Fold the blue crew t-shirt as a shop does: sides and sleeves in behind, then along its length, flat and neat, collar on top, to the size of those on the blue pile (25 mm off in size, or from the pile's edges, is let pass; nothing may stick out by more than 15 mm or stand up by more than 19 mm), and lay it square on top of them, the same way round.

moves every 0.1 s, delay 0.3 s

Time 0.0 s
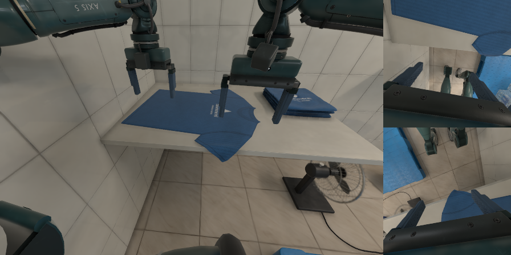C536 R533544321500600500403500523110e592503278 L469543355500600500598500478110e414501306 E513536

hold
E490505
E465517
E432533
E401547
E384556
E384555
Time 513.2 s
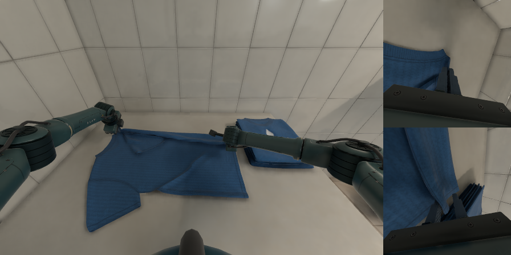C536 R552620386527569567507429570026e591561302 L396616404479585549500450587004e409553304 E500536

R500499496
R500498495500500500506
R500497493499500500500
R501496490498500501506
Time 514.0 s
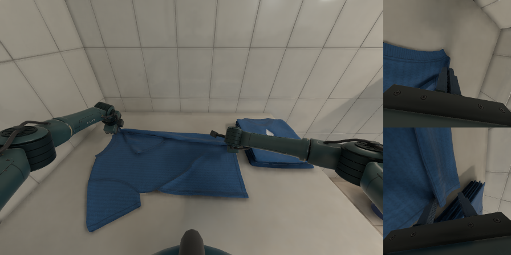C536 R552618381527571566507431572050e595560300 L396616404479585549500450587004e409553304 E500536

R500489500494499501500e501488502
R500487500493498502500
R500487501493498502500
R501488502493499502500
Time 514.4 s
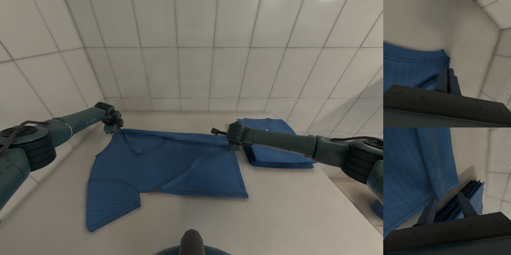C536 R552613380524575561507435576050e596557300 L396616404479585549500450587004e409553304 E500536

R500490502493499501500
R500491503493499501500
R500494505493499501500
R500495507494499501500
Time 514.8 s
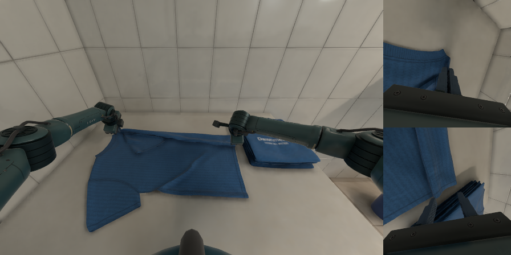C536 R552608380521582554507444583050e595553301 L396616404479585549500450587004e409553304 E500536

R500495508494500501500
R500495509494500501500
R500497509494499501500
R500498508495499501500
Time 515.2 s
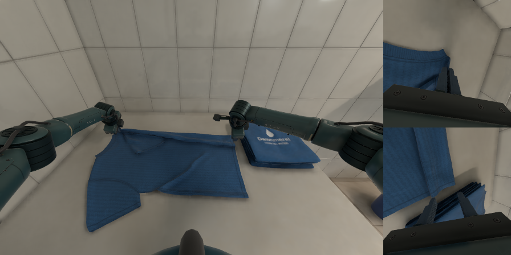C536 R552606383519587545507453588050e592551303 L396616404479585549500450587004e409553304 E500536

R500498505
hold
hold
hold
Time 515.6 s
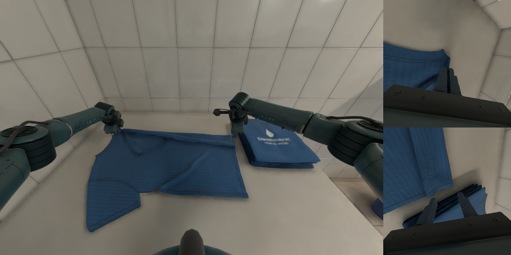C536 R552605386517591539507459591050e588550305 L396616404479585549500450587004e409553304 E500536

L499500499
L499500497 B503500500
L498500494 B506499500
R500501501 L498500491 B509499499
L498500489 B511499499
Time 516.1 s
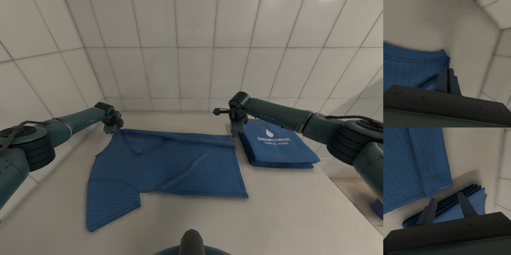C536 R552604386517590539507459591050e588550306 L395616404479585549500450586004e408553304 E500536

L497500487 B513499499
L496501486 B514498499
L497500486 B514498499
L498499486500499500500 B513498499
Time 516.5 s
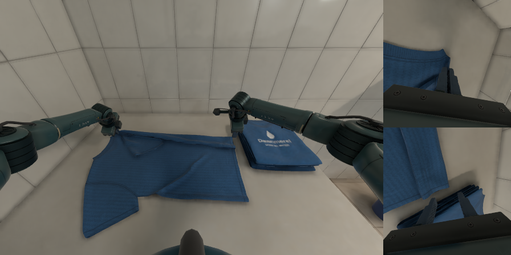C536 R552604386517590539507459591050e588550305 L394616399479585549500450586004e400551300 E500536

L498499488 B511499499
L498500490 B509499500
L498500493 B507499500
L499500496
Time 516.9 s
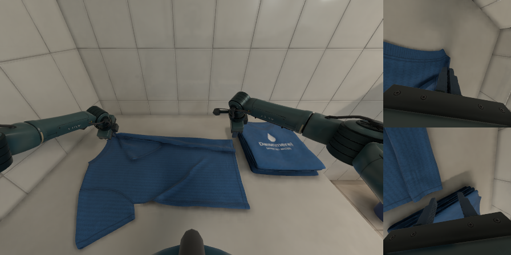C536 R552605386517590539507459591050e588550305 L393616393479584549499450586004e393549295 E500536

hold
hold
hold
hold
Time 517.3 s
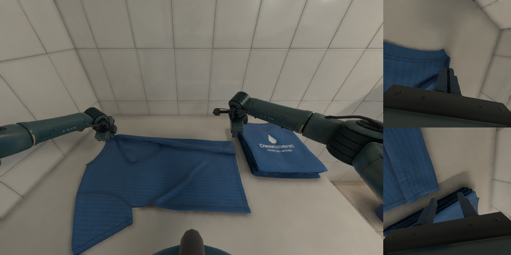C536 R552605386517590539507459591050e588550305 L393616391479585549499450587004e391548293 E500536

L500500500
hold
R500501500500500500497
R499503500498500500500
R499505500496500501500
R498507500495499501500
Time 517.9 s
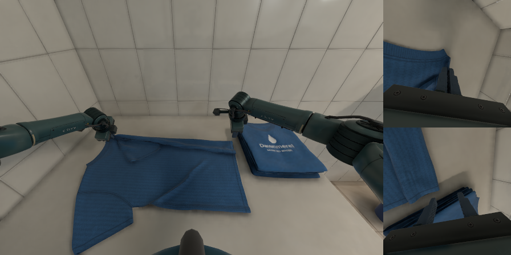C536 R552605386517590539507459591050e588550305 L393616391479585549499450586004e391548293 E500536

R498509500494499501500
R498511500493499501500
R498512501492499501500
R498512501491499501500
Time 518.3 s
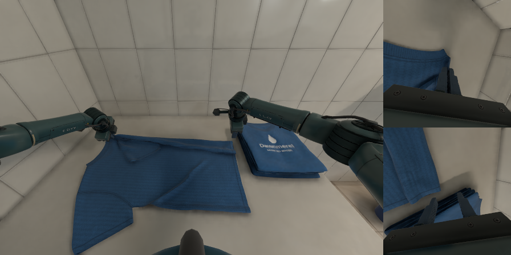C536 R552607386516593534507465593047e585551307 L393616391479585549499450586004e391548293 E500536

R498512500492499501500
R498512500492499502500
R498511500492499502500
R498510500493499501500
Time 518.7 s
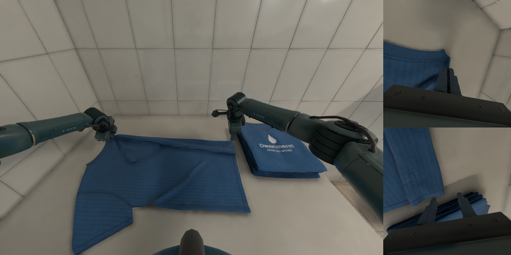C536 R551612387514597522506477597047e577553309 L393616391479585549499450586004e391548293 E500536

R498509500494499500500
R499507500495500500500
R499505500496500501500
R499503500
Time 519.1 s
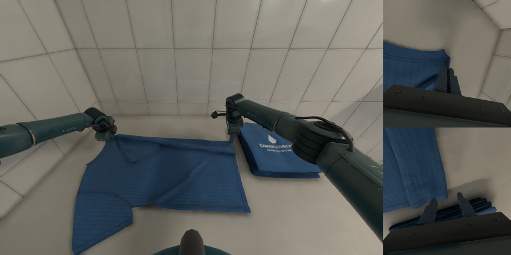C536 R550617387511599511505488599047e568554311 L393616391479585549499450586004e391548293 E500536

hold
hold
hold
hold
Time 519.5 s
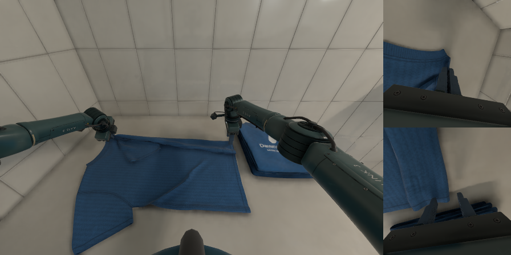C536 R549619386510599506505493600047e563555311 L393616391479585549499450586004e391548293 E500536

hold
R500502500499500500500
R500505499
R500507498498500500500
R502507498498500499500
R500507499
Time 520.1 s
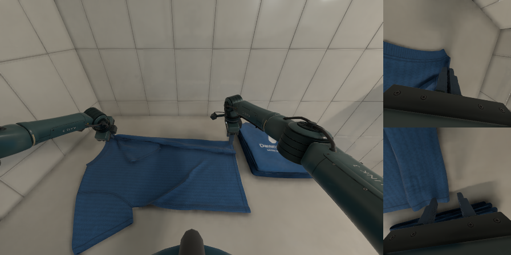C536 R549619386510599506505494600047e562555311 L393616391479585549499450586004e391548293 E500536

R500506499499500500500
hold
hold
hold
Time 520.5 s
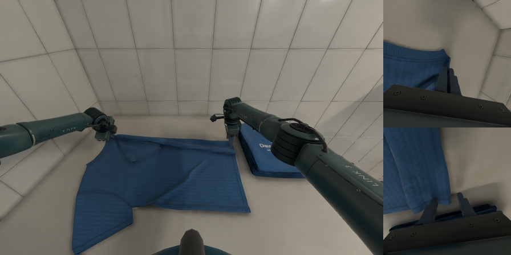C536 R550622386511599504505496600047e558556311 L393616391479585549499450586004e391548293 E500536

R500501500
R500502500
R500503500
R500504500
R500504500
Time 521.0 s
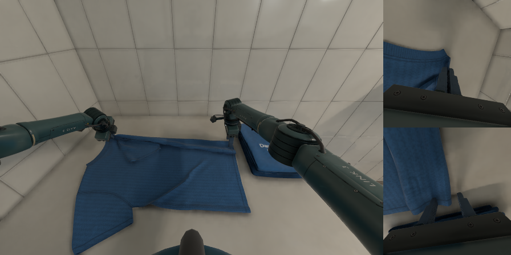C536 R550623386511599503505496600047e558556311 L393616391479585549499450586004e391548293 E500536

R501504500
R501504500
hold
hold
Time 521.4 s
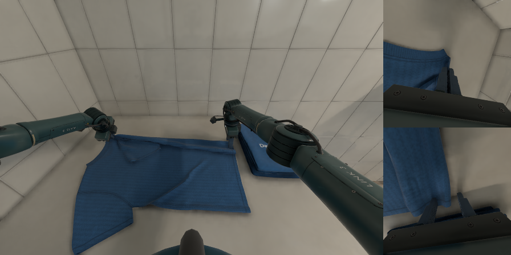C536 R550624386511599503505496600047e557557311 L393616391479585549499450586004e392548294 E500536

hold
hold
hold
R501504500500500500491
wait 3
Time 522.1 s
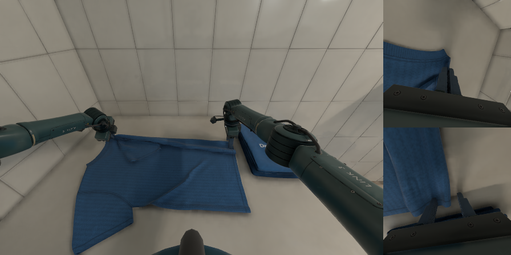C536 R550624386510599503505497600047e556557311 L393616391479585549499450586004e392548294 E500536

R500503501500500499490
hold
R500503501501500500497
R501503501501500500490
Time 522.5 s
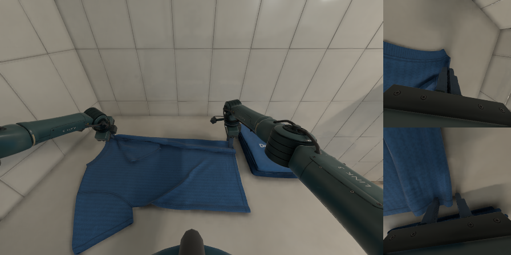C536 R550624386510599502505497600034e555557311 L393616391479585549499450586004e392548294 E500536

R501504501
R500503501500500500509
hold
hold
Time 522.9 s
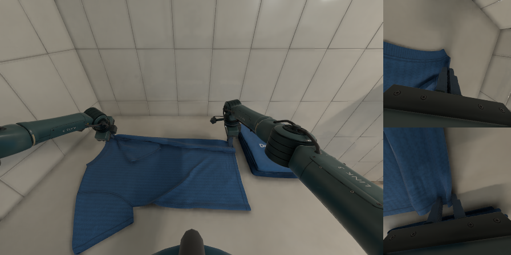C536 R550624386511599502505497600019e555557311 L393615391479584549500450586004e391548294 E500536

R500504500501500500490
hold
R500503500500500500500
hold
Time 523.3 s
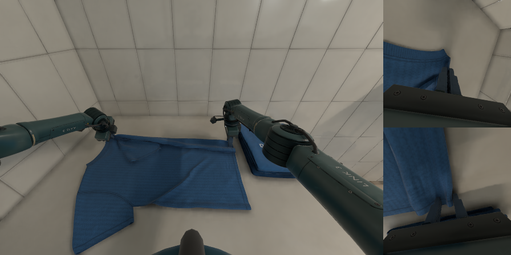C536 R550624386511599503505497600028e556557311 L393616391479585549499450586004e392548294 E500536

R501504501500500500491
R501503501500500500491
R500503501500500500495
R500504500500500500495
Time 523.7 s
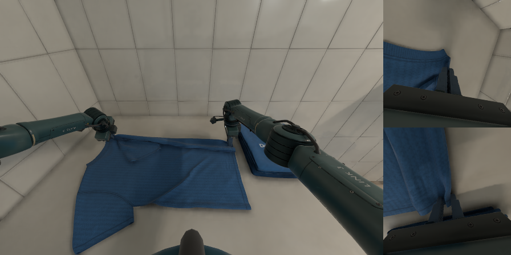C536 R550624386511599503504497600014e555557311 L393616391479585549499450586004e392548294 E500536

hold
hold
hold
R501503500
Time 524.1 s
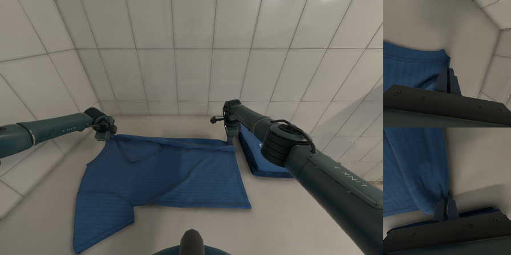C536 R550624386510599503504497600004e554557311 L393616391479585549499450586004e392548294 E500536

R501503500500500500490
hold
hold
hold
hold
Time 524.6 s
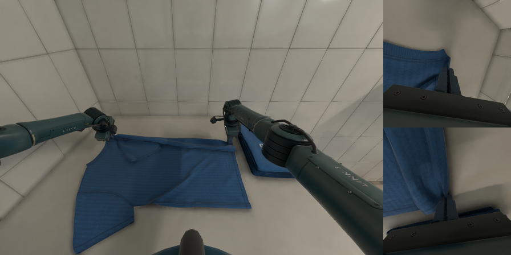C536 R550624386510599503504497600004e554557311 L393616391479585549499450586004e392548294 E500536

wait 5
R501497495501501500500 L500498499498500500500
R501490491 L500495497497500501500
R503485487500501500500 L501491495496500502500
R501482486500501500500 L500491494495500502500
R501481485501501500500 L500491493495500501500
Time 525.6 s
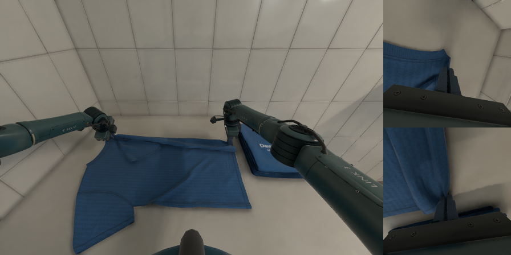C536 R550623384511599504505496600004e565556311 L393614390478585547500452588004e391547293 E500536

R501480485 L500489493495500502500
R501479484500501500500 L500488491495500502500
R500480482500501500500 L500487489495500502500
R500480482501501500500 L499485487495499503500
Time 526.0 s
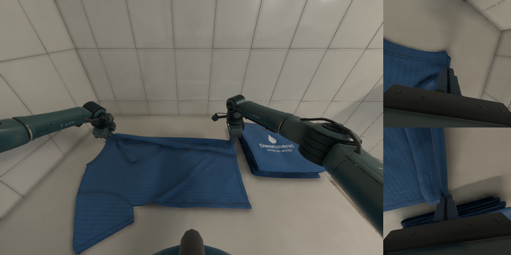C536 R550614378511599505506494600004e578553309 L393610387476588541501458591004e391544294 E500536

R501479481501501500500 L500484486495500504500
R501479481 L500483484495500504500
R501479481501500500500 L500481482495500503500
R500480480 L500480481496500503500
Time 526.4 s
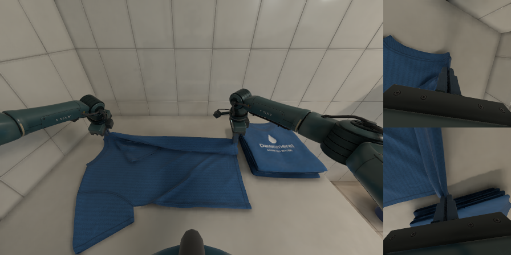C536 R550605370511599507508493599004e588550305 L393604382472590535503465594004e390540292 E500536

R500480479501501500500 L501480481496500504500
R501480479 L500480481496500504500
R501480480 L500479480495500504500
R501480480501500500500 L500479480495500504500
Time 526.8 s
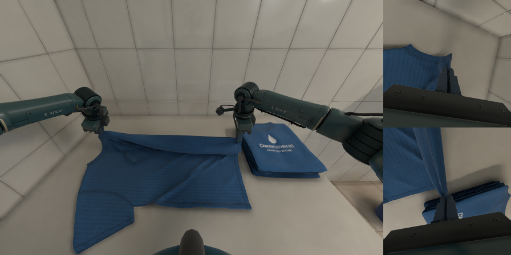C536 R551596361511599508508491599004e595546302 L394595374467590529505471596004e386536288 E500536

R501479479 L501480481496500503500
R501479479 L500480481496500503500
R501481481500500500500 L500481482496500503500
R500488489501500500500 L500488489
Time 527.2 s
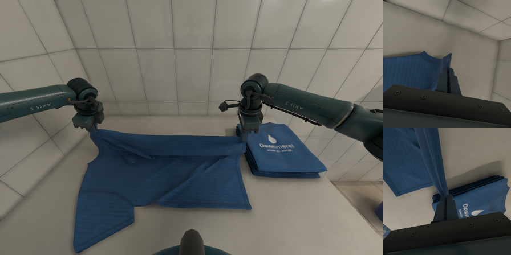C536 R551587352511599510508489599004e601543298 L394586365463590524506477597004e383532284 E500536

R500496496
R500500500
hold
hold
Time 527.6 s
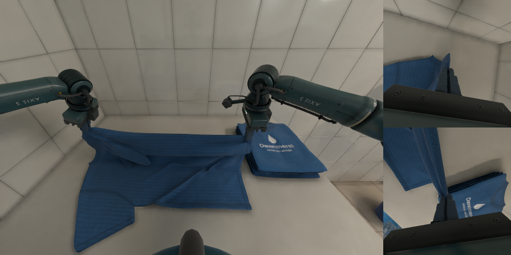C536 R551582346511599511508488599004e604541296 L394581360460589521507480598004e382530282 E500536

hold
hold
hold
hold
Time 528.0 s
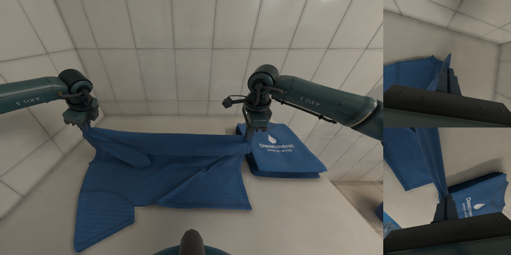C536 R551582347511599511508488599004e604541296 L394581360460590521507481598004e382530282 E500536

hold
hold
hold
hold
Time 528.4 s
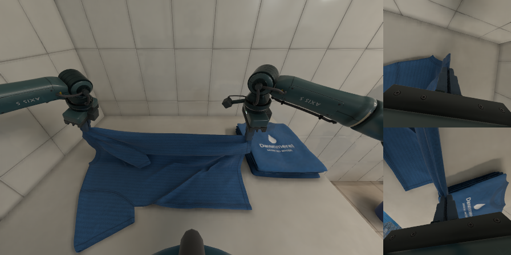C536 R551582347511599511508488599004e604541296 L394581360460590521507481598004e382530282 E500536

hold
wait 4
R501490492 L500492492499500502500
R502480484e506485494 L501484484497500503500
R502477481501501499500e508480492 L501480481497500503500e496489491
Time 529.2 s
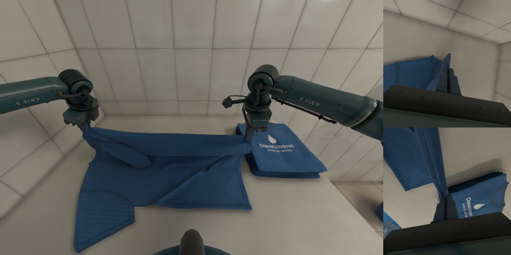C536 R551582347511599511508488599004e604541296 L394581360460590521507481598004e382530282 E500536

R502480481e506483493 L500481481497499503500
R501483483501500499500e507485492 L500482483497499503500
R501484484501500499500e506485492 L500484484497500502500
R501484484e504485493 L500484485497500502500
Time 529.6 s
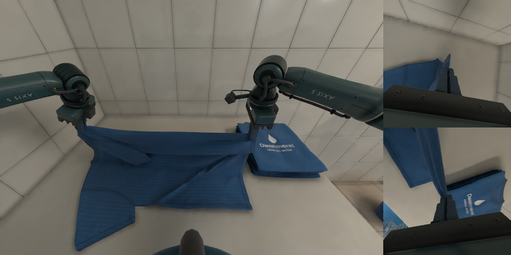C536 R551574340511599512509487599004e607534293 L394574354457589518508484598004e380526279 E500536

R501485485500500499500e504486493 L500485486497500502500
R501486486e503485493 L501486487498500502500
R501488487501501499500e503487493 L500487488498500502500
R501489489e502489494 L500488489498500502500
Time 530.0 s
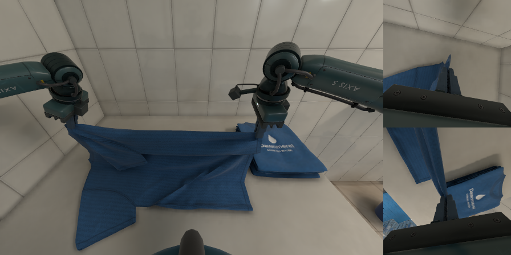C536 R552567333512598513508486599004e609528290 L395567347454588514508488599004e379524276 E500536

R501491490500500499500e501490495 L500490491
R501494494 L500494495499499501500
hold
hold
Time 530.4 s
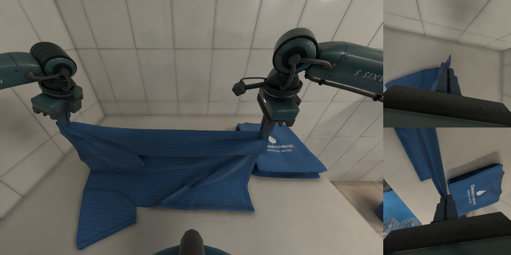C536 R552562328513598514509485598004e610522287 L395562342452587512509491599004e378522274 E500536

hold
hold
hold
hold
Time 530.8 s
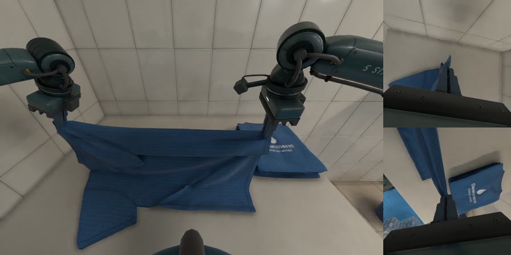C536 R552561327514598514509485598004e610522287 L395561341451587511508491599004e378522274 E500536

hold
R500500500
hold
hold
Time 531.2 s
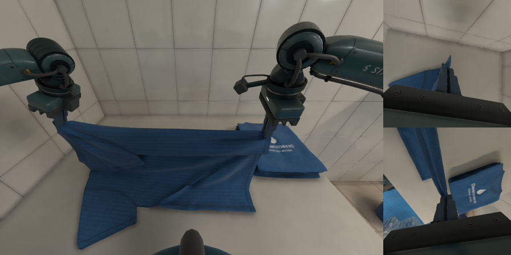C536 R552561327514598514509485598004e610522287 L395561341451587511508491599004e378522274 E500536

hold
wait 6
R500502503 L500502503500501500500
R500505506 L500505506500501499500
R500507508499500500500 L500507508
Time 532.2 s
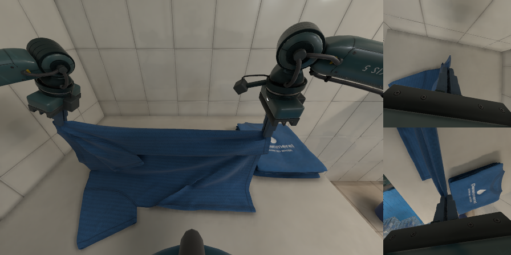C536 R552561327514598514508485598004e610522287 L395561341451587511508491599004e378522274 E500536

R500507509 L500507508500500499500
R500508510 L500508509
R500508510499500500500 L500508509500500498500
R500508510 L499509510500500498500
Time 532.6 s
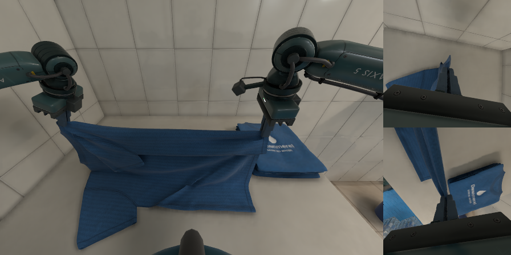C536 R552563330514598513509486599004e609523288 L395563344453587512508491599004e379522276 E500536

R500509511499500500500 L499509511501501498500
R500510512 L500510511
R500510512 L500510512501500498500
R500510512499500500500 L500510512
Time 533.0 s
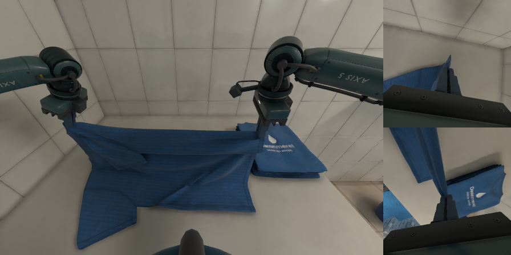C536 R552567334514598511508487599004e608525290 L394567348455589512508490599004e380524278 E500536

R500511512 L500511512500501498500
R499511513499500501500 L500512513500501498500
R499512514 L499512514501500498500
R500512514499500500500 L499512514501500498500
